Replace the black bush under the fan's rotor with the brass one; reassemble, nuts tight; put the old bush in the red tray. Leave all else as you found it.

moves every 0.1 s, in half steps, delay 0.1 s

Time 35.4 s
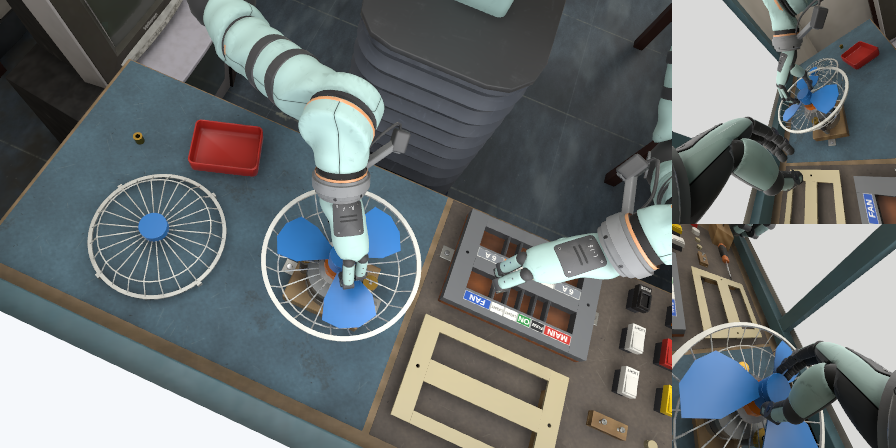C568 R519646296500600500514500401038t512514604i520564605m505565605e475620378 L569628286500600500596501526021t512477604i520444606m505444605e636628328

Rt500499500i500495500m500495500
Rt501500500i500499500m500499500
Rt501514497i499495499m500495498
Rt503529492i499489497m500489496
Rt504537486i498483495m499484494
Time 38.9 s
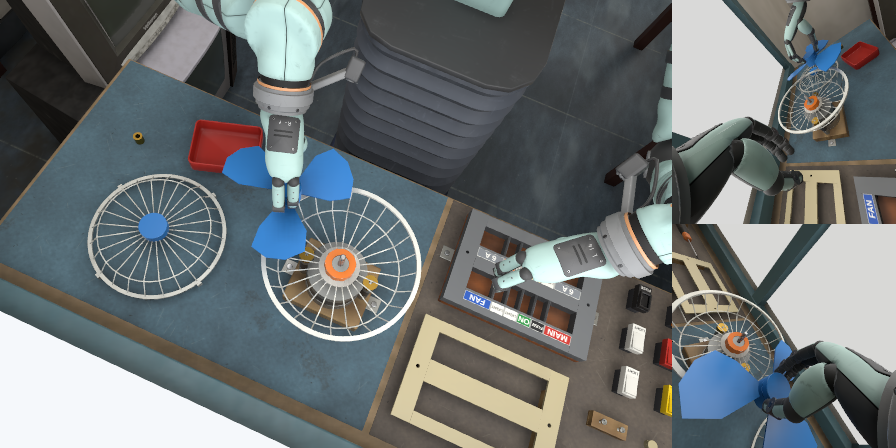C568 R497636318500600499489499401030t512517604i521560605m506561605e458619397 L569628286499600500597501526021t512477604i520444606m505444605e636628328

R425498574501526502500
R428502575501526502500
R428512575501524502500
R428524572500524500500
R430534568500526500500e498496594
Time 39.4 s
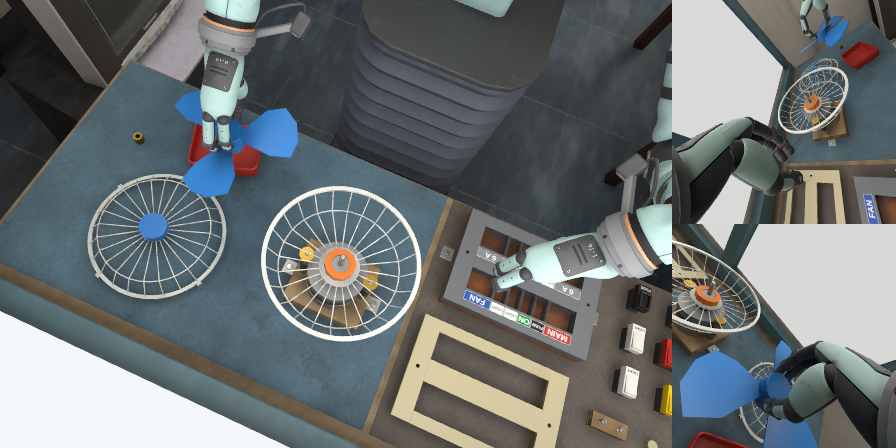C568 R477637338500600500467500406030t512518604i521560605m505561605e449615422 L569628286499600500597501526021t512477604i520444606m505444605e636628328

R432538567503526500500e504496590
R432540567501524502500
R435540567501524502500
R435542567501524502500
R435542567501524502500
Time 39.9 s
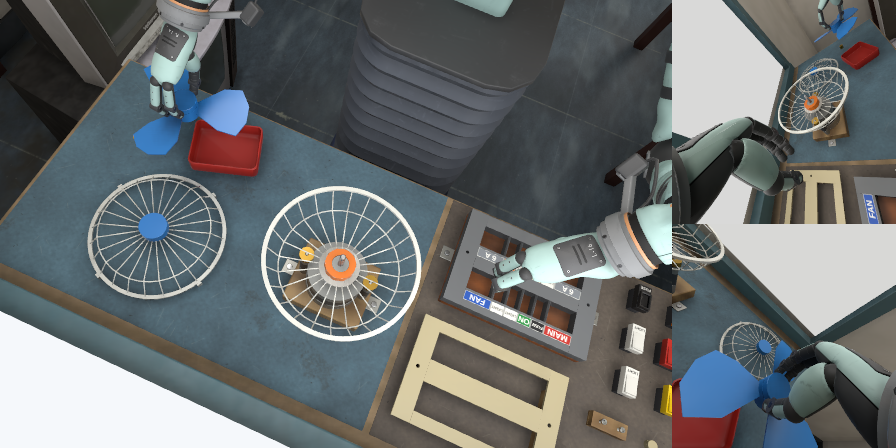C568 R458648356501600500446500416030t512518604i521560605m505561605e450612447 L569628286500600500596500526021t512477604i520444606m505444605e636628328

R435540567500524500500
R434540566500526500500
R435540565501526502500
R439544562501524502500
R452558550501518502500
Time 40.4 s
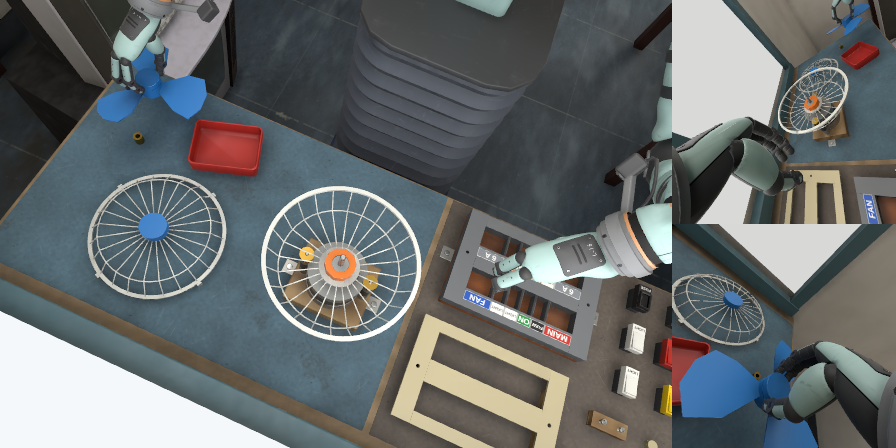C568 R439660374501600500428501431030t512518604i521560605m505561605e456609465 L569628286500600500596500526021t512477604i520444606m505444605e636628328

R468572535501512502500
R485568518
R499556506
R503540500
R503524500t502519495i498490497m500491497
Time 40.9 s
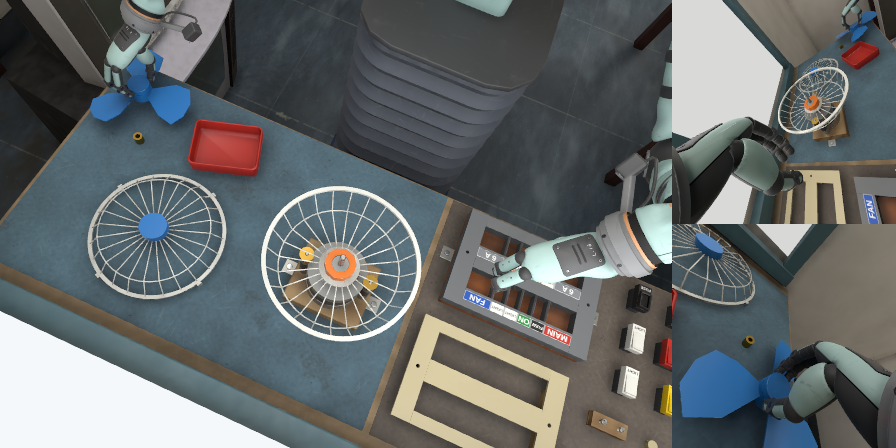C568 R431678382501600501422501438030t512518604i521560605m505561605e462616468 L569628286500600500596500526021t512477604i520444606m505444605e636628328

R503510500t501506499i499497499m500497499
Rt500499500i500501500m500501500
Rt500499500
Rt500499500i500502500m500502500
Rt500499500i500502500m500503500
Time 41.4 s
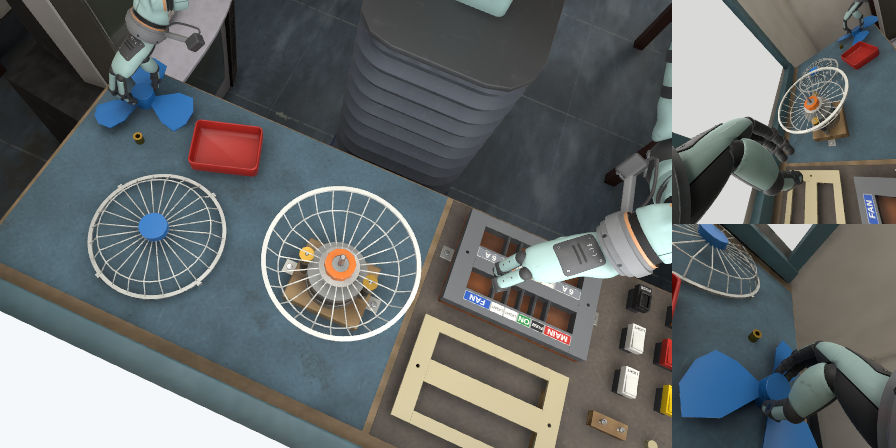C568 R431682382500600501422501438034t513515604i520561605m505562605e463618467 L569628286500600500596500526021t512477604i520444606m505444605e636628328

Rt500495500i500506500m500506500
Rt500493500i500507500m500507500
Rt500495500i500505500m500504500
Rt500498500
hold
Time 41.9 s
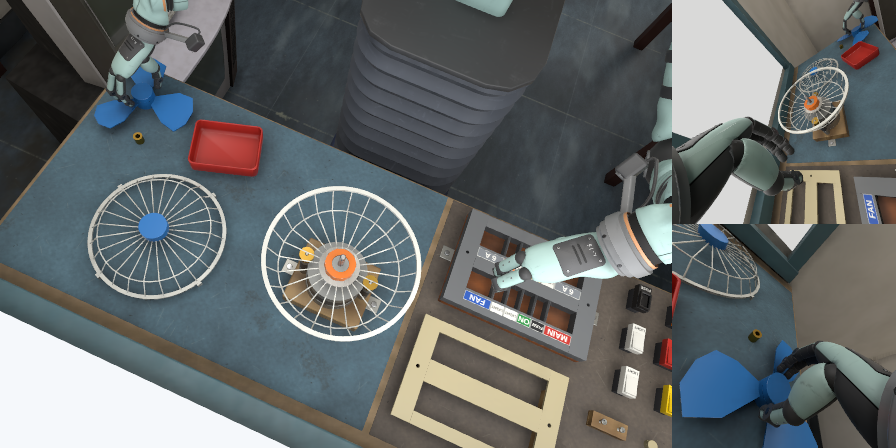C568 R431682382500600501422501438047t512509605i520568605m505569605e463618467 L569628286500600500596500526021t512477604i520444606m505444605e636628328

Rt500501500
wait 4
R503498500498502501500
hold
R502496499500500500500
hold
R501498502
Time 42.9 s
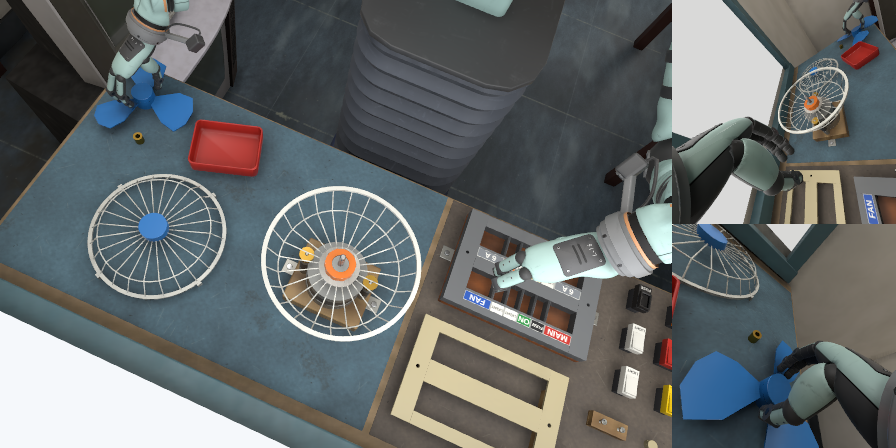C568 R432682382500600500421500438046t512510605i520568605m505569605e464618467 L569628286500600500596500526021t512477604i520444606m505444605e636628328

R501496502
R501482502
R503464500
R504444499
R506434498e477464506
R506454498e460442499
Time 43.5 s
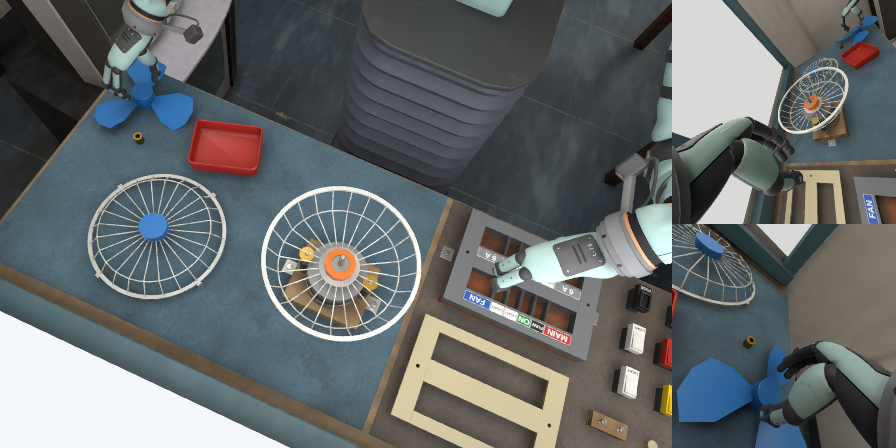C568 R432675382500600500421500438046t512510605i520568605m505569605e462615468 L569628286500600500596500526021t512477604i520444606m505444605e636628328

Re448424488
Re448420478
Re453422472
Re459426465
R503496500e465434464
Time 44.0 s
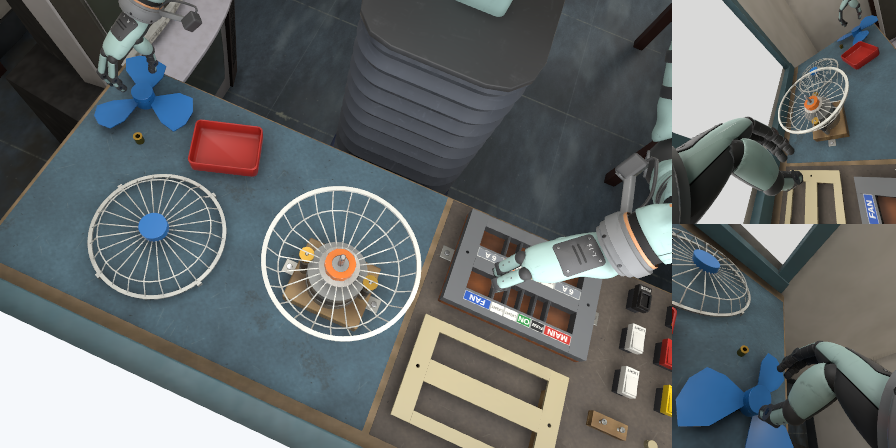C568 R432670381500600500421500438046t512510605i520568605m505569605e450596465 L569628286500600500596500526021t512477604i520444606m505444605e636628328

R508490494t500498500i500502500m500501500e472446463
R532472473500504500500e482480467
R557454448500510500500
R571452434500512500500m500501500
R576454430500510500500
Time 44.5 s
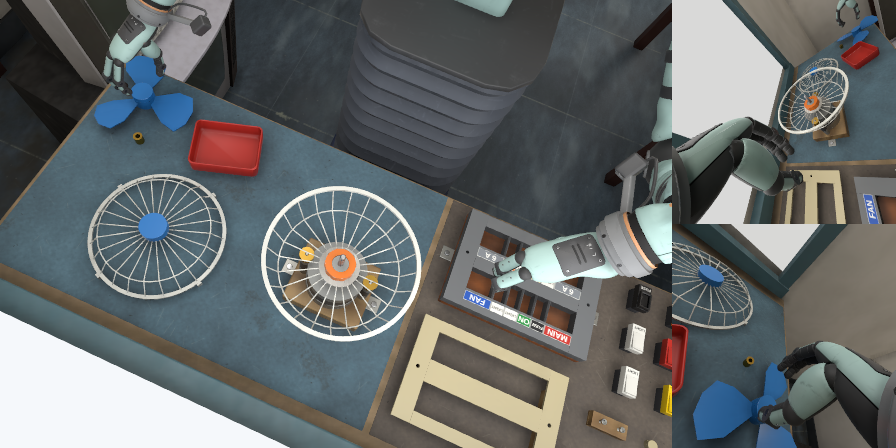C568 R436666377500600500420500440049t512509605i520570605m505570605e444588455 L569628286500600500596500526021t512477604i520444606m505444605e636628328

R576458430500510500500
R574458431500512500500
R574458431500512500500e512568402
R574456431500510500500
R571458431500510500500
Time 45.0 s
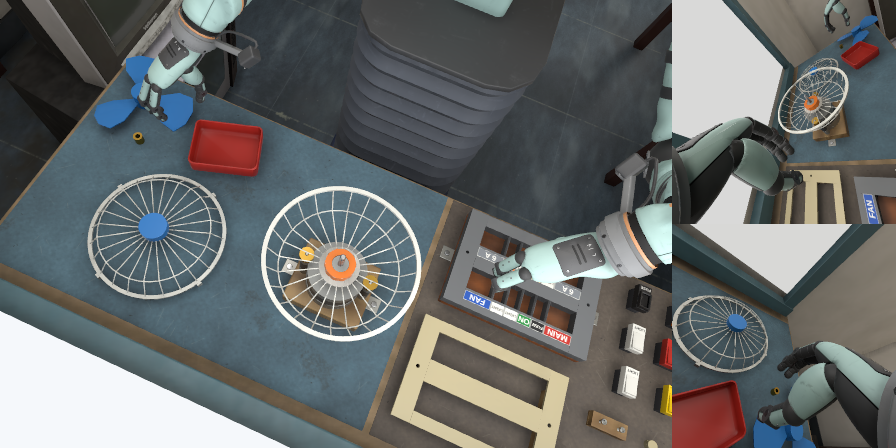C568 R459654356500600500413500451050t512508605i520570605m505570605e445609435 L569628286500600500596500526021t512477604i520444606m505444605e636628328

R572458432500512500500
R574456431501510502500e523498372
R569460435501508502500e503444371
R548472454500508500500e490420402
R537482472e485398425
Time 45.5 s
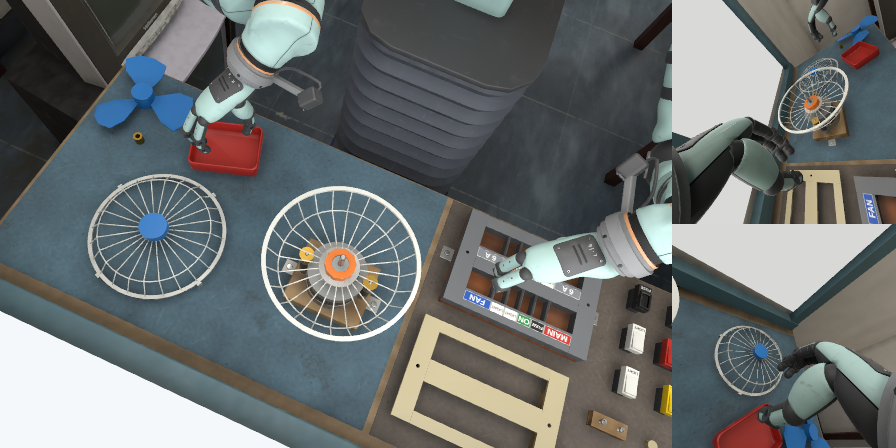C568 R478643336500600500409500459050t512508605i520570605m505570605e451611401 L569628286500600500596500526021t512477604i520444606m505444605e636628328

R529488482e483348424
R529490485500502497500e505304413
R519488485500504497500e543284411
R510484483500506497500e566310430
R515484480502506499500e589356438 Le497500500
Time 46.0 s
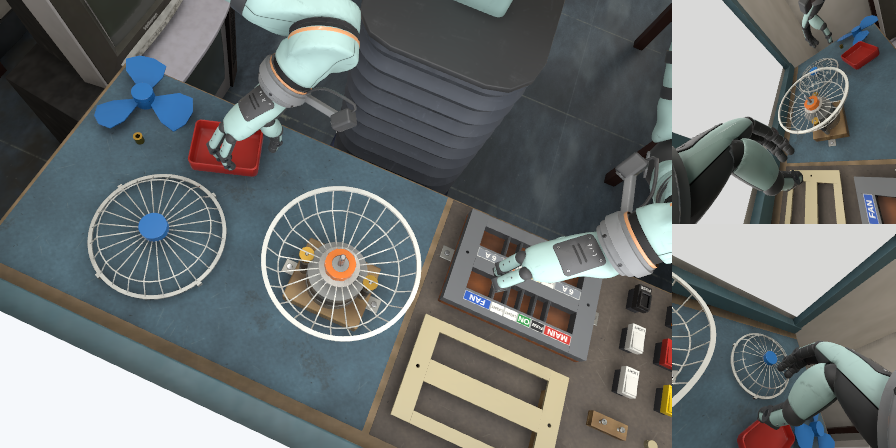C568 R487641330500600500408500462050t512508605i520570605m505571605e453568378 L569628286500600500596500526021t512477604i520444606m505444605e636628328

R539484458500510500500e621392428
R561488438500516500500e625444427
R575492426500518500500e610488438
R579498425500516500500
R578500426500516500500
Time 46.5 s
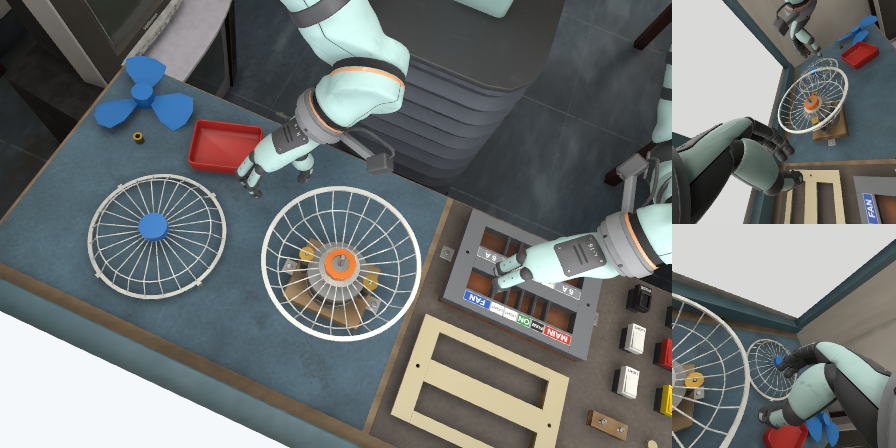C568 R499639316500600501404500474050t512508605i520570605m505571605e482544360 L569628286500600500596500526021t512477604i520444606m505444605e636628328

R576504430499516498500
R569520437497514500500
R555542449497512500500e561582472
R531556474
R508562494
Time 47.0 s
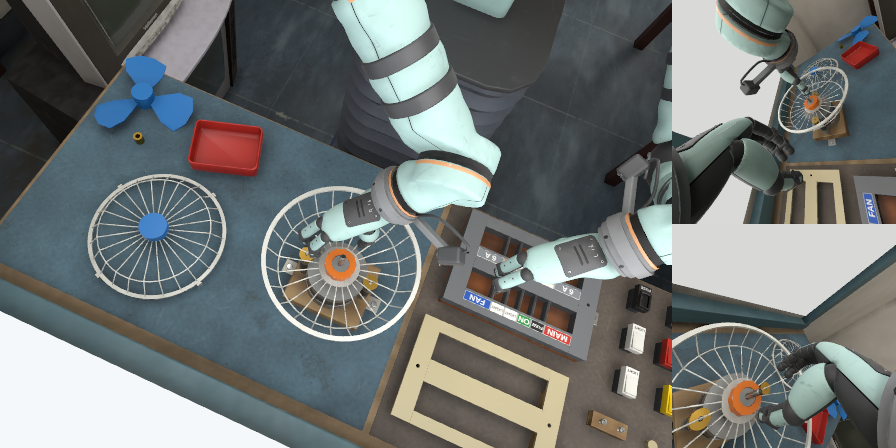C568 R518644298500600501401500488050t512508605i520570605m505571605e504558350 L569628286499600500596501526021t512477604i520444606m505444605e636628328

R497550502
R496534505500500500500
R498516504
hold
hold
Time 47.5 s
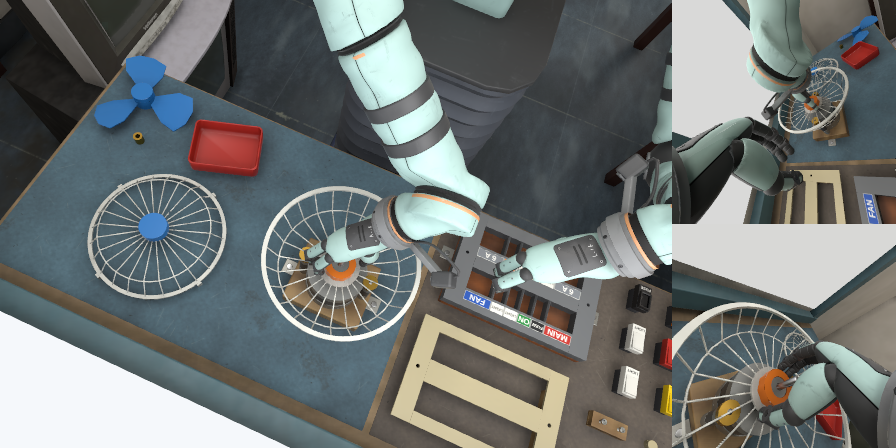C568 R519656296500600501401500489050t512508605i520570605m505571605e507569348 L569628286500600500597501526021t512477604i520444606m505444605e636628328

Rt500503500i500497500m500497500
Rt500505500i500495500m500495500
Rm500495500
Rt500505500i500495500m500495500
Rt500504500i500499500m500495500
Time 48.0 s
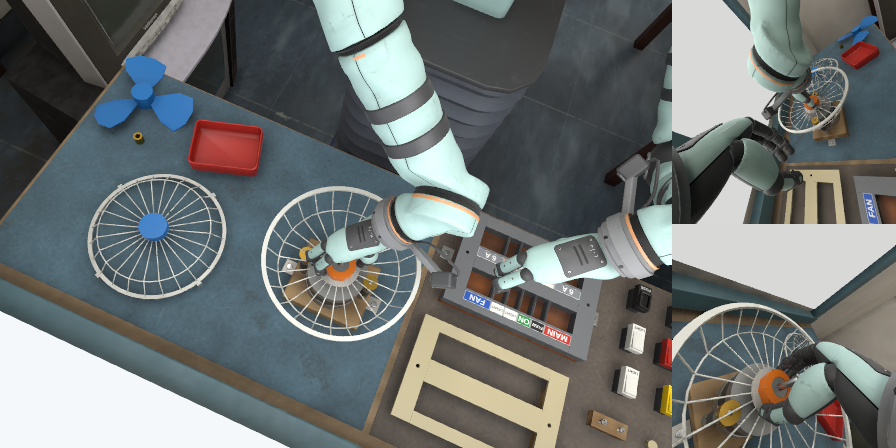C568 R519656296500600501401500488042t513512605i520566605m505566605e507569348 L569628286499600500596501526021t512477604i520444606m505444605e636628328

Rt500504500m500499500
Rt500504500
Rt500506499i499495499m500496498
Rt501518496i498489498m500488497
Rt503529490i498483496m499483494
hold
Rt502521494i499488498m500487496
Rt502524493i498487498m500486496
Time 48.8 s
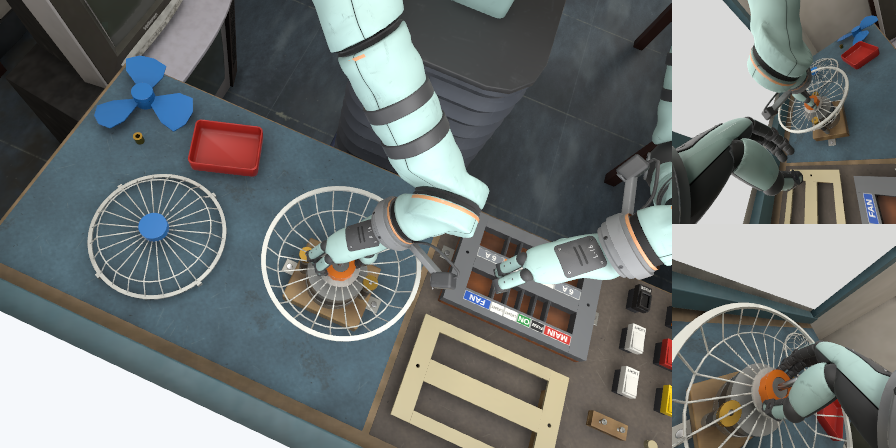C568 R519656296500600501401500488034t513517604i520564605m505564605e507569348 L569628286499600500596501526021t512477604i520444606m505444605e636628328

Rt502527491i498485497m500484495
hold
R501496504500496500500t502524493i498487498m500486496
R499496506500470500500t501521494i499489498m500488497
R498496504499440498500t501522493i499488497m500487496
R498496504499416498500
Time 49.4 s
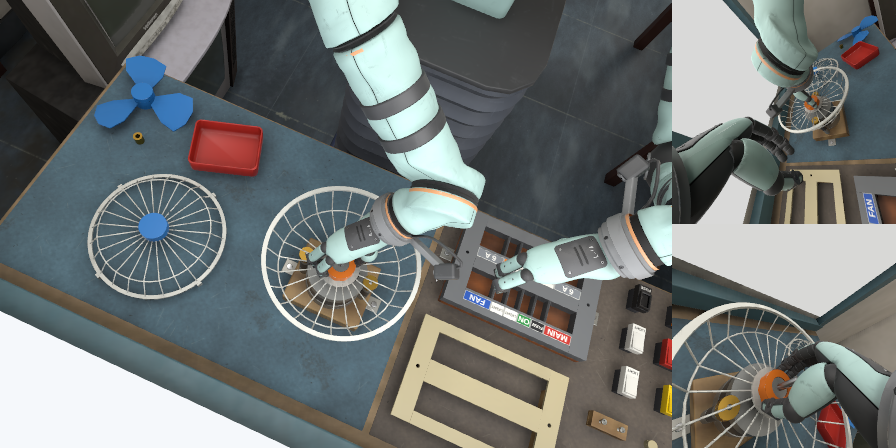C568 R519656296500600501404500473034t514517604i520564605m505564605e505568348 L569628286499600500597501526021t512477604i520444606m505444605e636628328

R500496503500402500500t501526492i498486497m500486496
R500496503500396500500t501530490i498485497m500485495
R498496501499394498500t501531489m500484495e417494528
R498496501499394498500
R498496501500394500500
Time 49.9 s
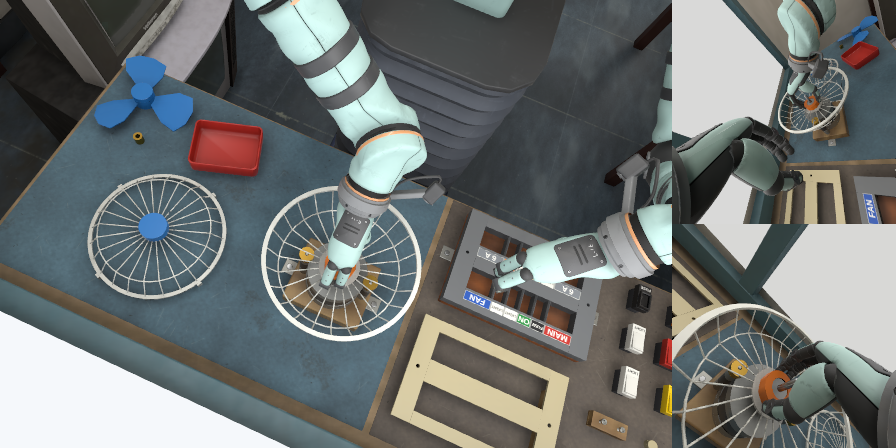C568 R520656296500600500456500410034t513516604i520562605m505563605e486563353 L569628286499600500597501526021t512477604i520444606m505444605e636628328

R498496501500394500500e459488521
R498498501502394499500
R499498498499394498500
R499496498499394498500e569470474
R500494497499394498500e559504473
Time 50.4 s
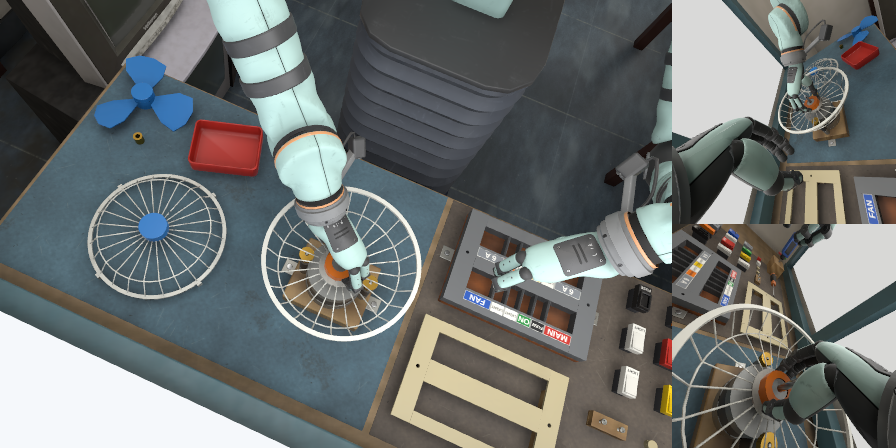C568 R520656297500600499560499420034t512516604i521561605m505562605e480558357 L569628286500600500597500526021t512477604i520444606m505444605e636628328

R500496497500392500500e532540483
R502496499500394500500e512572486
R502496499500398503500e514590488
R500496497500410503500e532594487
R500496497500428500500
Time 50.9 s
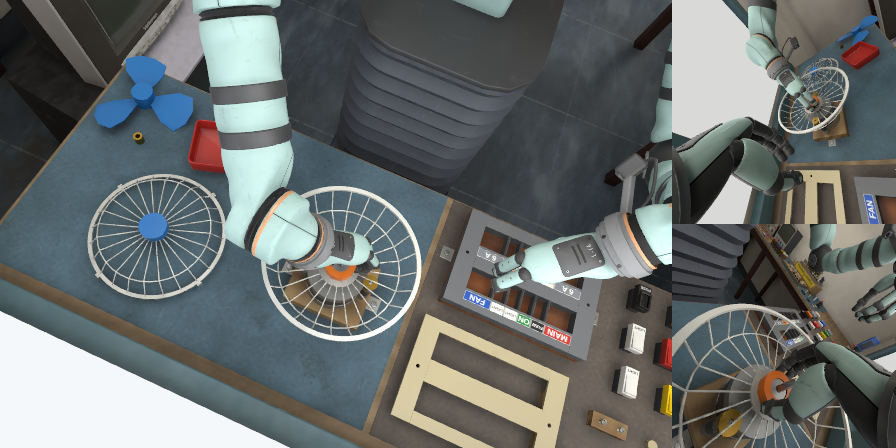C568 R519656297500600500600500507034t514516604i521561605m505562605e488569352 L569628286500600500596500526021t512477604i520444606m505444605e636628328

R502496499500460500500
R502496499500486500500
hold
hold
R503496500t499525493i498489498m500489497
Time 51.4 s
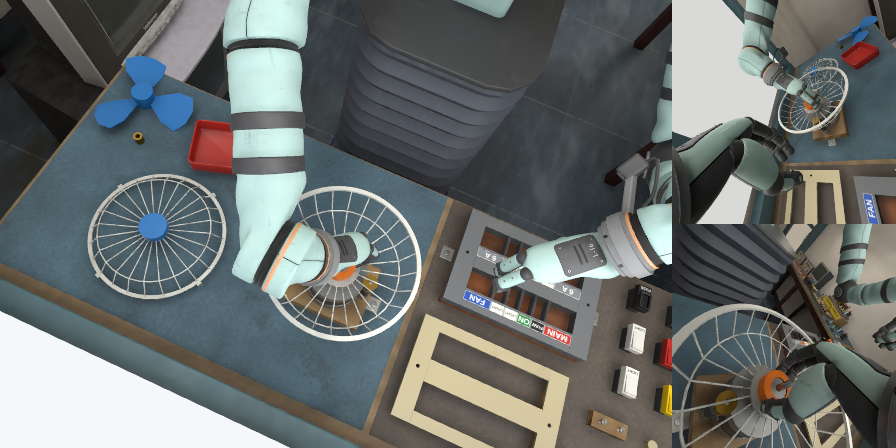C568 R519656297500600501594500533034t514516604i521562605m505562605e495579351 L569628286500600500596501526021t512477604i520444606m505444605e636628328

Rt500509498i499496499m500496499
Rt500499500i500501500m500501500
Rt500499500i500501500m500501500
Rt500498500i500501500m500502500
Rt499498500i500502500m500502500
Rt499494500i500505500m500505500
Rt498493500i499508500m500505500
